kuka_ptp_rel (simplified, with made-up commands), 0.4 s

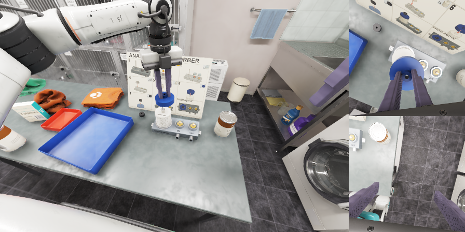R joints -19 136 38 95 -46 95 -150, 404 -308 355, 0 0 -100, 0 -100 0, 128. L joints 107 25 -94 75 -75 97 -95, 532 140 226, 0 -1 -100, 57 -82 0, 22. Torso joints 391. Base. Camera 149 17 503, 69 15 -71, 21 -98 0

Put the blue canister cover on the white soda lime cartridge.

L: PTP_REL {A1 -1.40, A2 1.48, A3 -0.53, A4 0.15, A5 -1.19, A6 -1.16, A7 -1.56}
L: GRIP(14.4)
